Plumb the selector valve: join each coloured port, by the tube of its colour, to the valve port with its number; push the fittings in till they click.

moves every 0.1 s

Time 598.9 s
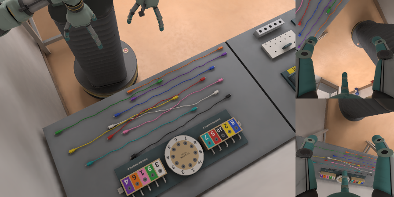C570 R441683388500600500597500524142t500418647i571541647m429541647e375642373 L504685411500600500403500475142t500582647i571459647m429459647e552653454

R498499501t500501500i499500500m501500500 L499499501t500499500i499501500m501501500
R497498500500499500500t500509500i492496500m508496500 L499498502499500501500t500491500i492505500m508505500
R495497499500498500500t500512500i490494500m510494500 L499497504499499502500t500488500i490506500m510506500
R493496492501496500500t500511500i491494500m509494500 L501498505498498505500t500489500i490505500m510505500
R492497483502493500500t500507499i491495499m509495499 L505501504497497509500t500492500i490505500m509505500
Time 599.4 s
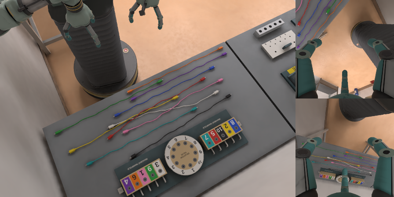C570 R440682388500600500597500525127t500429647i562536647m438536647e374642373 L504685412499600499403499475127t500572647i562464647m438464647e553653455

R490498472505490499500t500506500i491495500m509495500 L512504503495495514500t500494500i490505500m510505500
R487499464508486498500t500505500i491495500m509495500 L518507503494493519500t500495500i491506500m509506500
R485500461512483495500t500506500i490494500m510494500 L522510505493492522500t500494500i491506500m509506500
R484502462516480492500t500507500i490494500m510494500 L523512507493491523500t500493500i490506500m510506500
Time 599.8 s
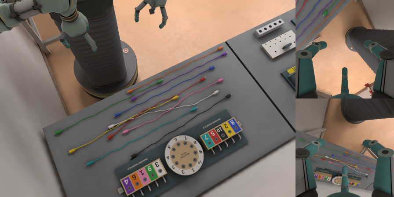C570 R437682378501600508592496538102t500438647i549529647m451529647e369642372 L508687413481598493407480470101t500562647i549472647m450472647e557662466

R485502467519479488500t500508500i490494500m510494500 L521513508493491524500t500492500i490506500m510505500
R486503473523478483500t500508500i490494500m510494500 L518514509494491524500t500492500i490506500m510505500
R490502480525478478500t500508500i490494500m510494500 L514514509494491523500t500492500i490506500m510506500
R493501486526479473500t500508500i490494500m510494500 L511514508495491523500t500492500i489506500m510506500
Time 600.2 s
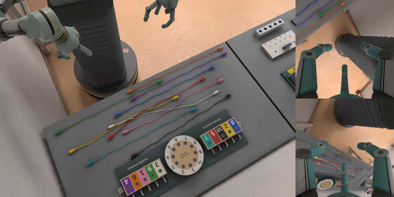C570 R434683369511594531580473554076t500448647i537521647m463521647e362649370 L514692415458589484418455463076t500552647i537479647m462478647e560670483

R497499491526481470500t500509500i489494500m511494500 L507513506495491522500t500491500i489506500m511506500
R499497494526484468500t500512500i489494500m511494500 L504512503495491522500t500489500i489506500m511506500
R500494496526486466500t500512500i489494500m511494500 L501511500495490521500t500488500i489506500m511507500
R500492496525489464500t500512500i489493500m511493500 L499510498496490521500t500487500i489507500m511507500
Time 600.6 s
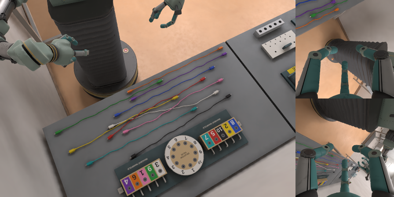C570 R434682368530575559554435554048t500461647i525514647m475514647e359661367 L515696415440576475435436459048t500539647i524486647m475486647e559673496

R500490496524492463500t500512500i489493500m511493500 L498510496496489521500t500487499i489506499m511507499
R499488494524495462500t500513500i495497500m505497500 L497509493497488521500t500487499i494503499m506503499
R497487491523497461500t500513499i495498499m505498499 L497509490497486521500t500487500i496502500m505502500
R495486488523500461500t500507500 L498509488497485520500t500489500i498501500
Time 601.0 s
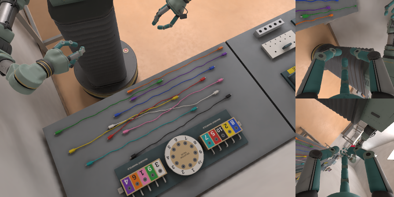C570 R435678366548541578519409536023t500477647i516509647m484509647e357676366 L514698413429560465456422455022t500522646i515491647m485491647e558674504

R492486484522503461500t500508496i485492493m515492493 L499509486498483520500t500493497i487508494m513508494
R489487481522506461500t500503500i499499500m501499500 L499510484499483519500t500497500i499501500m501501500
R486489476522510461500t500507498i493495496m507495496 L500510482500482518500t500491496i490506494m510506494
R484491472522513462500t500516493i484490488m516490488 L500511481501482517500t500484492i483510488m517510488
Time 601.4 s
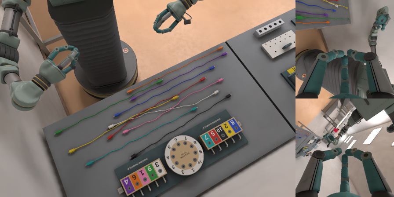C570 R433673361560499580480403514008t500484645i509505644m491505644e355692367 L514701408425544451482415451006t500514645i508495644m492495644e557674508

R482493467522517464500t500500501i501500500m499500500 L501511480501481516500t500502501i505497502m495497502
R482496463522520467500i508506504m492506504 L501511479502481516500t500506504
R483499458523524471500t500495503e501554519 L501511479503480515500
R487502454524527476500i505504503 L502511478504480514500
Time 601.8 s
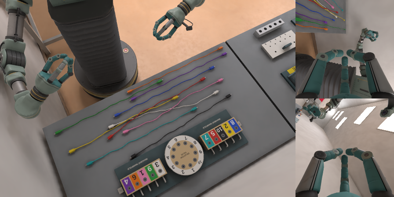C570 R428670349567459562447415500012t500485646i512506645m488506645e354708372 L515705401430533437507415448012t500515646i512493646m488493646e557674508

R492503452524528482500 L501511478505481513500
R498504452523528488500 L501511477505481513500
R503503454523527494500 L500511477505482513500
R507501456522525498500 L499511477506482513500
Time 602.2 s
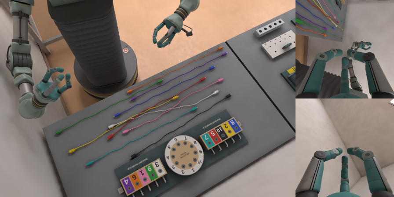C570 R428671333572437529434425499015t500484646i514508647m486508646e354721378 L516708393439527425529420447014t500515647i513493646m487493646e557675506

R510499459522523501500 L498510478506482512500
R511498460521521503500 L497509479507482512500
R512497462521520504500 L496508479507483512500
R511496464521520504500 L496507479507483512500
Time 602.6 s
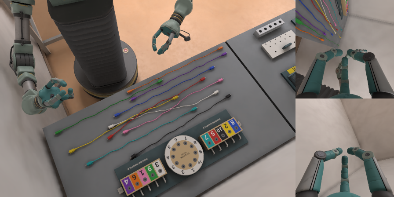C570 R431671319576435497435424497015t500484646i514508647m486508646e353726381 L516712386451525417549429449014t500515647i513493646m487492646e558677502

R511496466520519504500 L494506480506484512500
R510495468520518504500 L494505480507484511500
R509495471520518504500e500498498 L493505481507484511500e503502476
R507494473520518504500e496492495 L493505482507485511500
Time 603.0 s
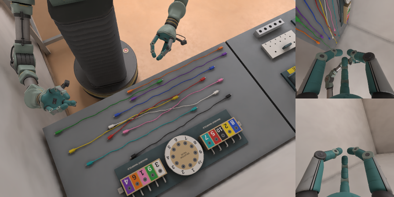C570 R435670308576442469438422492015t500484646i514508647m486508646e353727382 L515714379462526411566440455014t500515647i513493646m487492646e559679496

R505495476519518504500 L492504483508485511500
R503496478519517504500 L492503484508485511500
R503498481518517505500 L492502485508485511500
R502499483518517506500 L492502486508485511500
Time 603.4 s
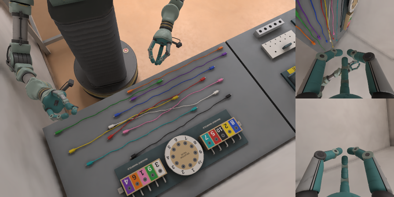C570 R437669300570454446439422488015t500484646i514508647m486508646e350722379 L513715374473529408579452461014t500515647i513493646m487492646e560679488

R502501486518517507500 L492501487507485510500
R500503489517517508500 L492501489508485510500
R498499500500500500500 L499498501500500500500
hold
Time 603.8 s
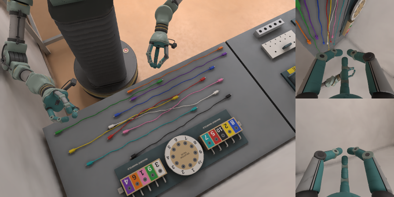C570 R438669298567461437440421486015t500484646i514508647m486508646e348718377 L512716370483534408588463470014t500515647i513493646m487492646e560679481

L503497506496507495500
L499498503
hold
hold
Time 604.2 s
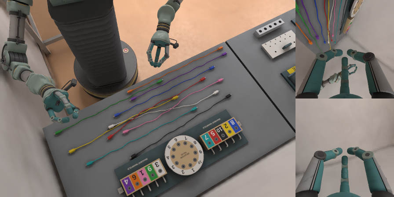C570 R438670298567462437441421485015t500484646i514508647m486508646e348718377 L512716372478532408584458466014t500515647i513493646m487492646e560679484

B503502502
B510507505
R499499500 B519515510
B529522515
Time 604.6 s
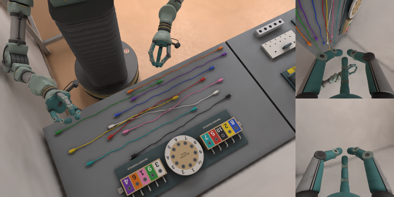C570 R442669296568461438440421485015t500484646i514508647m486508646e353718374 L516715370480531407584458467014t500515647i513493646m487492646e563679483

B537529520
B544534524
B549538527
B553541529
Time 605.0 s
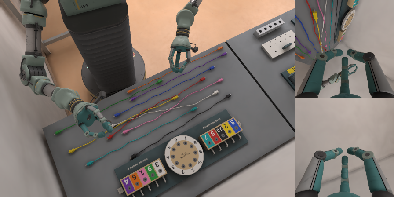C570 R472670284572462442442421480015t500484646i514508647m486508646e377718357 L541716363485532406587458472014t500515647i513493646m487492646e580679480

B555542530
B556543531
B554542530
B551540528
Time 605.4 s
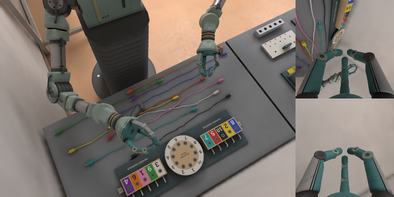C570 R512670273576462448444421476015t500484646i514508647m486508646e410718337 L573716358494532405589458480014t500515647i513493646m487492646e601679477

B546535525
B540530522
B533525518
B524518513
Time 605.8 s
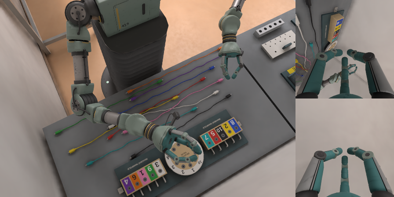C570 R542670267580462453446421472015t500484646i514508647m486508646e435718324 L597716355500532405590458486014t500515647i513493646m487492646e618679477

B515511508
hold
hold
hold
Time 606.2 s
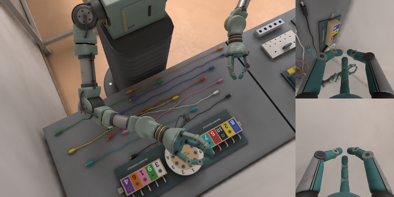C570 R548670266580461454446421471015t500484646i514508647m486508646e441718322 L602716355501531405590458487014t500515647i513493646m487492646e622679477

hold
hold
hold
hold
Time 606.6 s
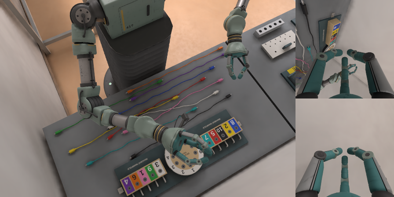C570 R548670266580462454446421471015t500484646i514508647m486508646e441718322 L602716355501532405590458487014t500515647i513493646m487492646e621679476

hold
hold
hold
hold
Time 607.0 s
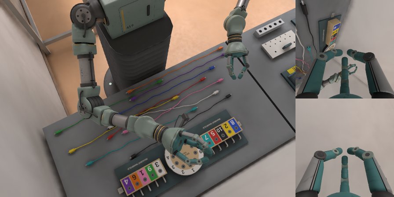C570 R547670266580461454446421471015t500484646i514508647m486508646e441718322 L602716355501531405590458487014t500515647i513493646m487492646e622679476

hold
hold
R496499504500501501500 L497497502500499500500
R493500507499502503500 L495496502500498500500
R491504510499504507500 L496496500501495501500
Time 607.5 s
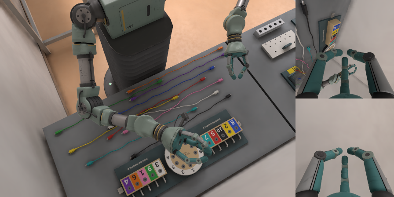C570 R547670267580463454447420472015t500484646i514508647m486508646e440718322 L602715355502532405590458488014t500515647i513493646m487492646e622679477

R490508512498506511500 L499496497502492502500
R490512516498508517500 L502497494504489503500
R489516519498510522500 L505497491505486503500
R487519522498511527500 L506496489506484503500
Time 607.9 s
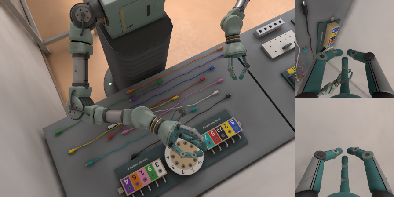C570 R544675271581476447459411478015t500484646i514508647m486508646e432711319 L603715353512535407592461497014t500515647i513493646m487492646e622679473

R485521524498511531500 L506496488506483504500
R483523524498510534500 L506495489507483504500
R481524525498508536500e483443488 L505495490508483504500
R478524524498506538500e487444491 L504495492509483503500
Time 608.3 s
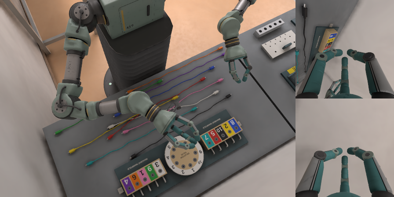C570 R540682278579502439490402483015t500484646i514508647m486508646e425697315 L606714350526543414593465511014t500515647i513493646m487492646e624678463

R475524524498504540500e489444493 L502495494510483503500
R472523524499502540500e493447496 L501494497511483502500
R470523525500500541500 L499494501511483503500
R467521525501499541500 L498495505512483503500
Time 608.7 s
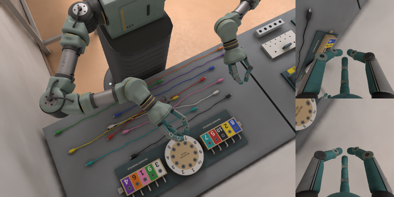C570 R532691285570533437531406485015t500484646i514508647m486508646e421680313 L607713349539553425591466524014t500515647i513493646m487492646e624674452

R465519526501497541500 L496495508512483503500
R464518527502496541500 L494495511513483502500
R462517528502494542500 L493495514513483502500
R461516530503493542500 L490495515513484502500
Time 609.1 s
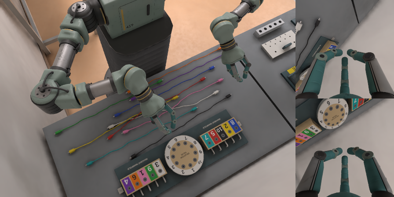C570 R520698293552561440568428486015t500484646i514508647m486508646e421666313 L606713353549563440587465535014t500515647i513493646m487492646e623668441

R459514530504491543500 L489496517513485502500
R457513530505490543500 L486497517514486502500
R456512529506490544500 L484497518515487502500
R456512528506489544500 L482497518516487501500
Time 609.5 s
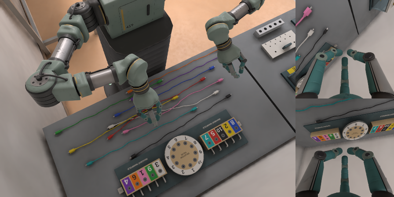C570 R507703302525581447594466493015t500484646i514508647m486508646e423652315 L602712358555572458582461542014t500515647i513493646m487492646e620660432

R455511526507489543500 L480497519517487501500
R455511525507488543500 L479497520518487500500
R455511523508488542500 L478496522519487499500
R456511523509488542500 L477495524520486498500
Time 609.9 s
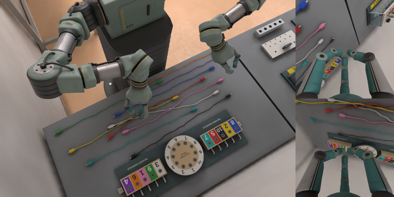C570 R492707310493589454599510505015t500484646i514508647m486508646e429641318 L596712365560578480576453545014t500515647i513493646m487492646e614648421

R457512522509489542500 L477495526521485497500
R459513521510489540500 L476498527521485496500
R462514519509490538500 L476500527521485496500
R468514517509491532500 L477504525520487496500
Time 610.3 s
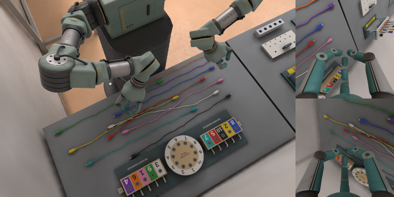C570 R479711316461583460585549519015t500484646i514508647m486508646e438635320 L589712374564577507567441544014t500515647i513493646m487492646e603636409

R474513514507492526500 L479507521517489497500
R481510511505494519500 L483508515513493498500
R487508508504496513500 L487507510509495499500
R493504506 L492504506506498500500
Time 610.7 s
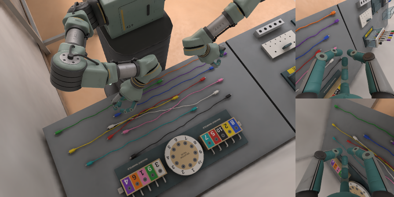C570 R472714319447576462572564527015t500484646i514508647m486508646e446634321 L584714378564573522562433541014t500515647i513493646m487492646e594633400

R497502504501499504500 L496502504
hold
hold
hold
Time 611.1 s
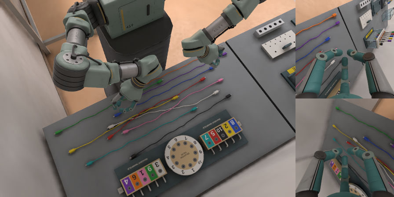C570 R472715319446575462570566528015t500484646i514508647m486508646e448635321 L583715379564573524562432539014t500515647i513493646m487492646e593633399

hold
hold
R499498501 L499498501
L499498502
hold
R499498502
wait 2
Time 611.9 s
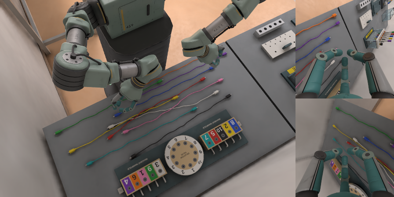C570 R472715320446575462570566528015t500484646i514508647m486508646e448634321 L583715379564573524562432539014t500515647i513493646m487492646e593633399

hold
R502500495501501500500 L502500496500500501500
R505504489503501500500 L504504490501501502500
R510517477505502500500e498529488 L508516480502502504500
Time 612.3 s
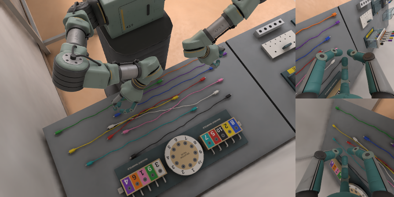C570 R473715318445575463570565529015t500484646i514508647m486508646e447635321 L584715378563574524563433539014t500515647i513493646m487492646e594633399

R514531468507502500500e500545483 L512531472503503506500
R516545461508503500500 L515544468503503507500
R515551461508503500500 L516551468503503507500
R513550468506502500500 L512550473503503506500
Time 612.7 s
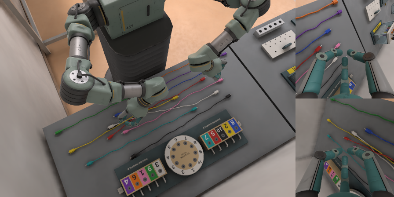C570 R478728307444578472571563532015t500484646i514508647m486508646e448649316 L588728368558577525569436534014t500515647i513493646m487492646e598646396

R511545478504501499500 L507545480502502505500e507551488
R509535489502501499500 L501535488
R507524496 L497524493
R504513500 L497513497
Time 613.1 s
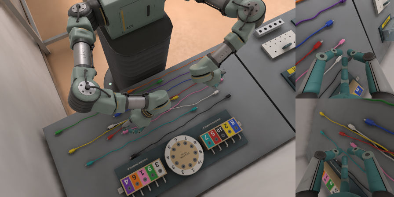C570 R481740302444579475572562533015t500484646i514508647m486508646e450661313 L589740363556579526572438532014t500515647i513493646m487492646e599659393

R502506501
hold
L499500501
hold
hold
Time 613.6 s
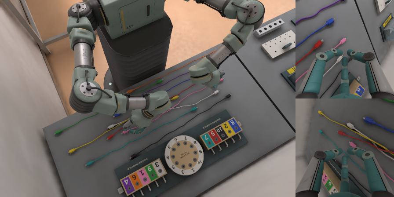C570 R481741302444579474572561533015t500484646i514508647m486508646e451663313 L589741363556579526572438532014t500515647i513493646m487492646e599661392

B498503500
B494510500
B491515500
B492514500
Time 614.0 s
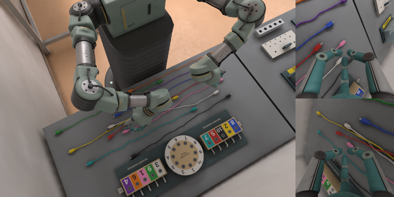C570 R483741306444579475572561533015t500484646i514508647m486508646e453663316 L591741367556579526572438532014t500515647i513493646m487492646e601661395

hold
hold
hold
hold
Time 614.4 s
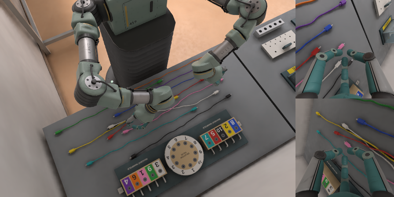C570 R484741307444579475572561533015t500484646i514508647m486508646e454663318 L592741367556579526572438532014t500515647i513493646m487492646e602661397

hold
hold
hold
hold
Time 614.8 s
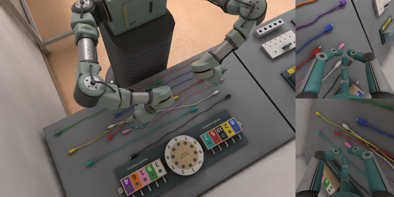C570 R484741307444579474572561533015t500484646i514508647m486508646e454663318 L592741368556579525572438533014t500515647i513493646m487492646e602661397

hold
hold
hold
hold
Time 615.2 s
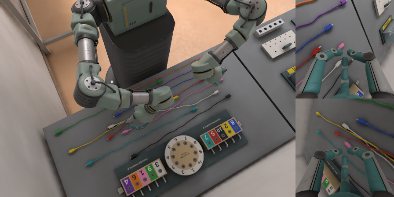C570 R484741307444579475572561533015t500484646i514508647m486508646e454663318 L592741368556579526572438533014t500515647i513493646m487492646e602661397

hold
R500506501 L500507501
R500515500 L500515501
R500526500 L500526500
R501531500 L500531500
